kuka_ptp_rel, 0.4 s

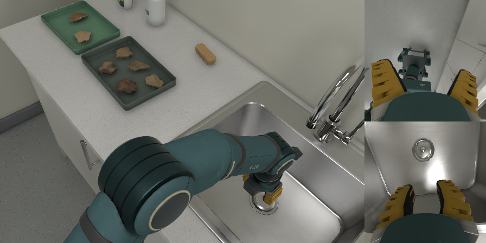R joints 80 25 -15 83 10 43 -7, 52 -783 938, 0 -18 -98, -100 1 0, 42. L joints -37 39 -2 77 -16 76 40, 530 -84 1124, 0 0 -100, 0 -100 0, 87. Torso joints 74. Camera -77 -352 1670, 44 -44 -78, -65 -75 6

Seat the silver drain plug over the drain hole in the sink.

R: PTP_REL {A1 -1.33, A2 -4.57, A3 -0.87, A4 2.74, A5 -1.37, A6 1.74, A7 0.83}
R: GRIP(40.4)
